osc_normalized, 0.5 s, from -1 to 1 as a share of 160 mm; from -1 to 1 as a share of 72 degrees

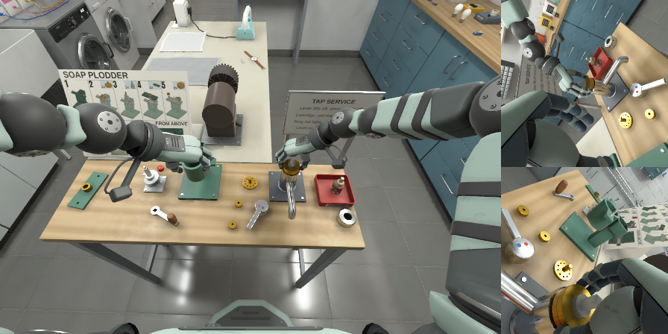R 524 -124 121, 0 1 -100, 19 98 1, 47, tips 13 10 105, 20 69 105, 5 69 105, -9 33 56. L 415 128 260, 28 7 -96, -24 97 0, 40, tips 13 -13 105, 20 -65 105, 5 -66 105, -8 -33 55. Base. Head 0 53. Camera 128 0 645, 60 0 -80, 0 -100 0

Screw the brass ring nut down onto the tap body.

[-0.001, -0.001, 0.001, 0.000, -0.002, 0.016, 0.31, 0.007, 0.090, -0.012, -0.006, -0.043, -0.002, -0.001, -0.041, -0.008, 0.000, 0.000, -0.013, -0.001, 0.004, 0.000, 0.000, 0.000, 0.000, -0.01, 0.000, 0.000, 0.000, 0.000, 0.000, 0.000, 0.000, 0.000, 0.000, 0.000, 0.000, 0.000, 0.000, 0.000, 0.000, 0.000, 0.000]
